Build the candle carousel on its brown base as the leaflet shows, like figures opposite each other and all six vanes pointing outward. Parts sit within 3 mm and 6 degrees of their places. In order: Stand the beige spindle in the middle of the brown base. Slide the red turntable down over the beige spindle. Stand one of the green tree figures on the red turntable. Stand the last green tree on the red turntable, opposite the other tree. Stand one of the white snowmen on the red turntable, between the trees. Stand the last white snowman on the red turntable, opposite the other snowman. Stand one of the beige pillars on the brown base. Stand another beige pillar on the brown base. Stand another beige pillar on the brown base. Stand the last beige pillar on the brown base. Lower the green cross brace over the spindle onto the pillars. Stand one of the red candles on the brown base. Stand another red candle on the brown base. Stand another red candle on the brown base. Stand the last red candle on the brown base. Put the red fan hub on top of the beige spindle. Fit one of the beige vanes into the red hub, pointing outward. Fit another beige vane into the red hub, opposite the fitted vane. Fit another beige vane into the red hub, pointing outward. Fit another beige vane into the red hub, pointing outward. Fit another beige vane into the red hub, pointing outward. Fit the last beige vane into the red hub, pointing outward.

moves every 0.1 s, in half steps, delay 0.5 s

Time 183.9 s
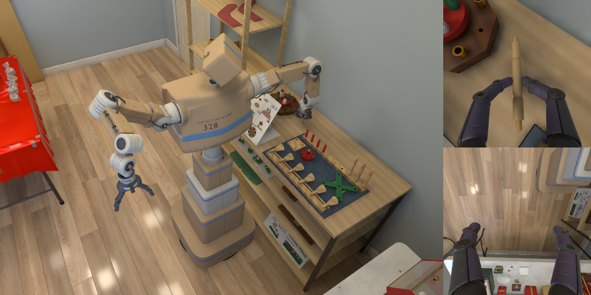C546 R416768435500600500586500551126t500426646i500574647e394686484 L639839653514585550596500474013t500515646i500486646e622726620

L501468546476434490500t500487495i500519492
L499470544478434488500t500486494i500521490
L499470544480434484500t500484493i500523489
L497470544482434482500
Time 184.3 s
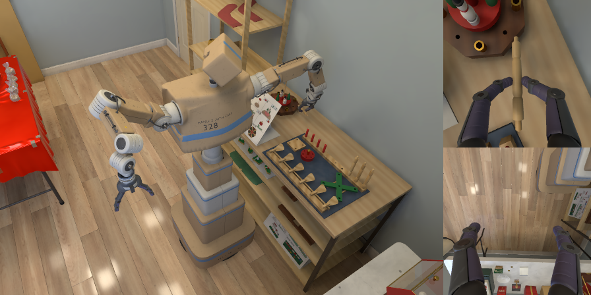C546 R416768435500600500586500551126t500426646i500574647e394686484 L640831661493593536598500520012t500515646i500486646e620717620

L495470544484434480500
L493470542486434478500
L491470542488434478500
L489470542492434476500
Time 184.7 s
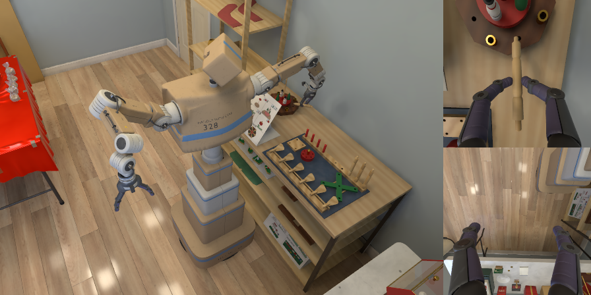C546 R416768435500600500586500551126t500426646i500574647e394686484 L641825669488598516579500562012t500515646i500486646e616716628

L489470540494434476500
L487470538498436476500t500486494i500521490
L487468536502434474500t500485493i500523489
L487468534504436474500
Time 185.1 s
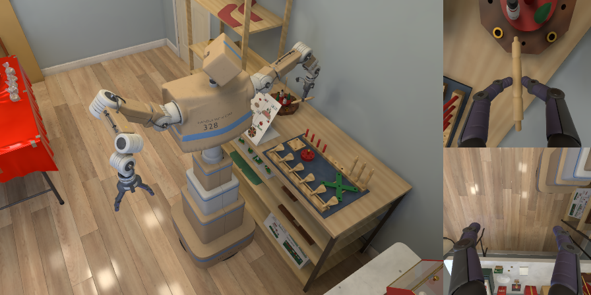C546 R416768435500600500586500551126t500426646i500574647e394686484 L641820677499600501542499591011t500514646i500486646e609715639

L487466534506434476500
L485466534508436478500
L485466534512434478500
L484466532516434480500
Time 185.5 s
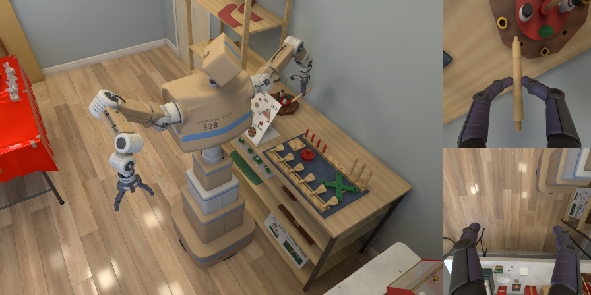C546 R416768435500600500586500551126t500426646i500574647e394686484 L639814686516599501496500600012t500514646i500486646e598711648

L484466532518434482500
L482466532518436484500e506478482
L482468532520436486500
L482472530522434488500t500486494i500521490
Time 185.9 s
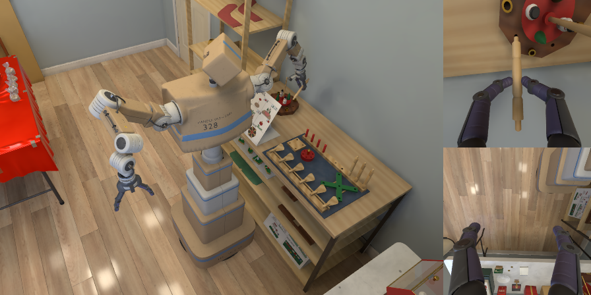C546 R416768435500600500586500551126t500426646i500574647e394686484 L637808693529594516452500588011t500514646i500486646e589703651

L484478532524432490500t500488495i500519491
L484484532524434494500t500486494i500521490
L484490532526434498500t500485493i500524488
L482500532526436500500
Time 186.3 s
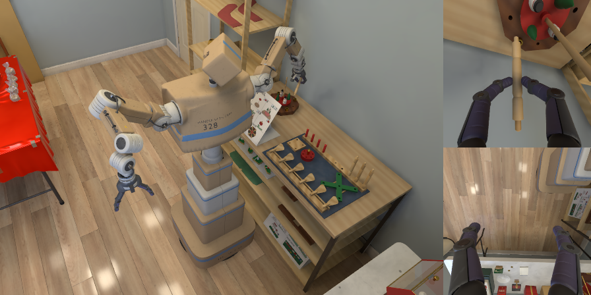C546 R416768435500600500586500551126t500426646i500574647e394686484 L633801700527587540417500556011t500514646i500486646e586697649

L484514532524438502500
L484536528520446504500
L486556522516456504500
L490572516512468504500
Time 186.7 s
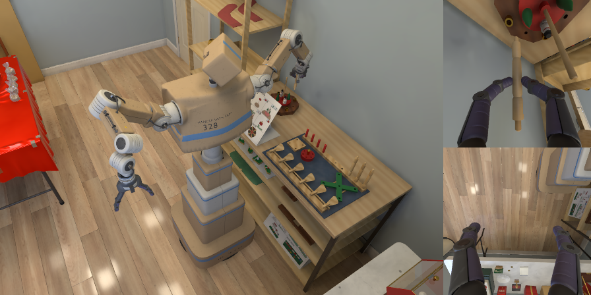C546 R416768435500600500586500551126t500426646i500574647e394686484 L630797708508577563401500513012t500514646i500486646e593699645

L494576510508478504500
L496566506506486502500
L496550504504492502500
L496530504504496500500
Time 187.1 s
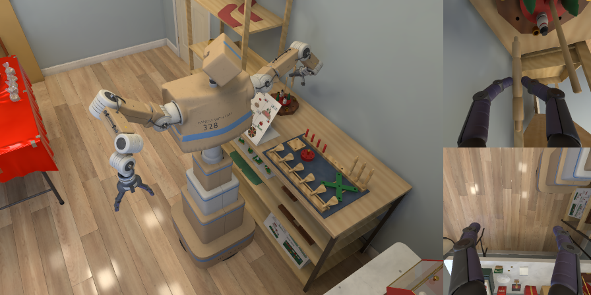C546 R416768435500600500586500551126t500426646i500574647e394686484 L626801714480567571404500473011t500514646i500486646e607714641

L498516502t500487495i500520491
L498506502t500492497i500513495
L498502502500500500500t500494498i500511496
hold
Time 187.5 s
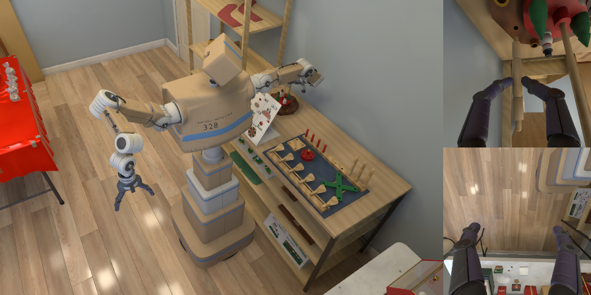C546 R417768435500600500586500551126t500426646i500574647e394686484 L625816716467562571409500458011t500514646i500486646e615737635

hold
hold
hold
hold
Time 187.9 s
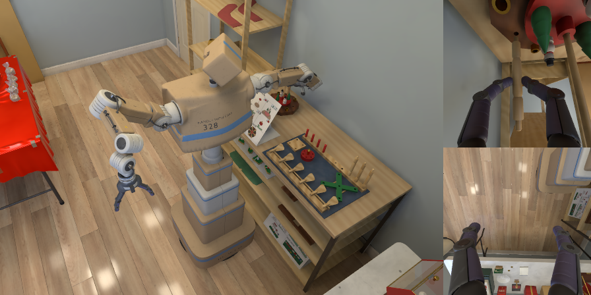C546 R416768435500600500586500551126t500426646i500574647e394686484 L625819716466561571410500457012t500515646i500486646e616744632

hold
hold
L496500498
L496502498
L496504498
L496502500
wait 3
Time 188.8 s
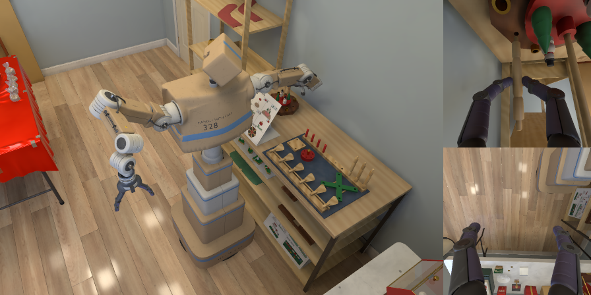C546 R416768435500600500586500551126t500426646i500574647e394686484 L625820716466561571410500457013t500515646i500486646e616745632

hold
hold
L498498502
L498500502
hold
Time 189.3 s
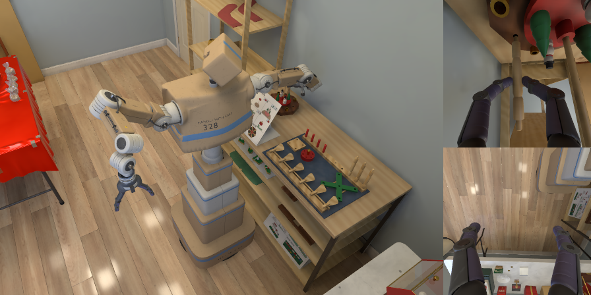C546 R416768435500600500586500551126t500426646i500574647e394686484 L624821716466561571410500457013t500515646i500486646e616745632

L498500500
hold
L498500502
L498500502
hold
L498500500
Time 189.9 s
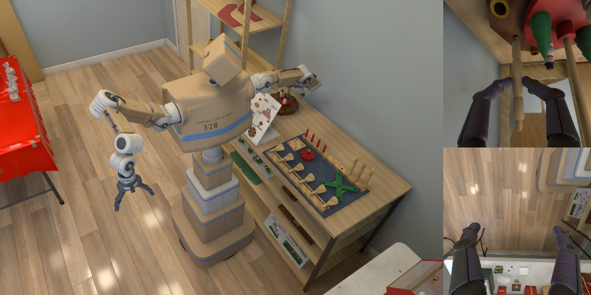C546 R416768435500600500586500551126t500426646i500574647e394686484 L625821716466561571410500457013t500515646i500486646e616746632

L498500500
L498500500
hold
hold
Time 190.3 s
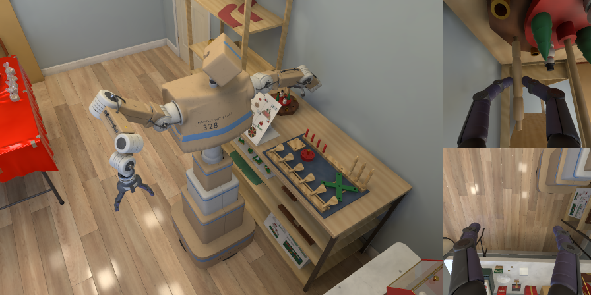C546 R416768435500600500586500551126t500426646i500574647e394686484 L625822716466561571410500457013t500515646i500486646e615747632

L496498502
hold
hold
hold
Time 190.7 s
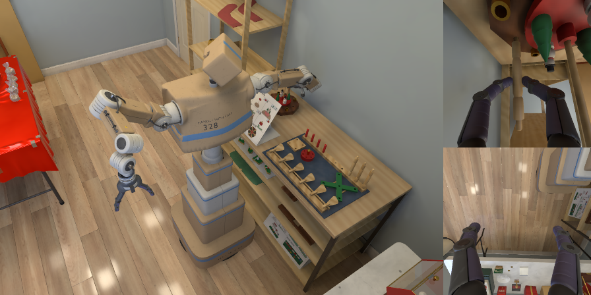C546 R416768435500600500586500551126t500426646i500574647e394686484 L625822716466561571410500457013t500515646i500486646e615747632

hold
hold
L498496498
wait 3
L496498502
L496502502
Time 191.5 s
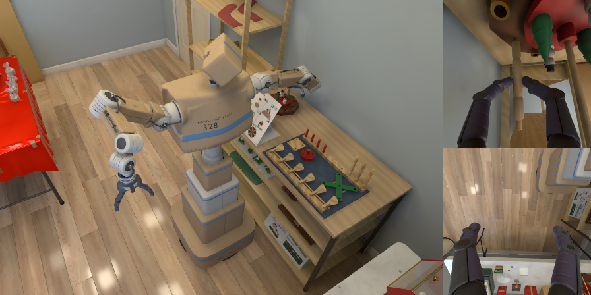C546 R416768435500600500586500551126t500426646i500574647e394686484 L625822716466561571410500457013t500515646i500486646e615747632

L498504500
L498504500
L498504500
L498506502
L498506502
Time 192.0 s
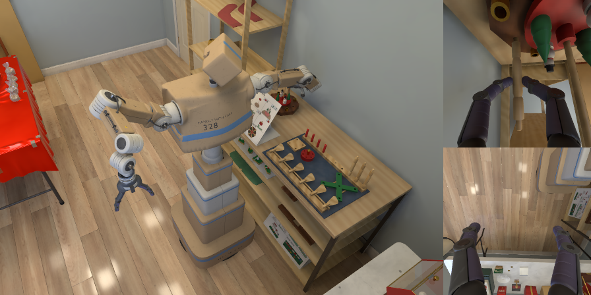C546 R416768435500600500586500551126t500426646i500574647e394686484 L625822716466561571410500457013t500515646i500486646e615747632

L496504500
L496502500
hold
hold
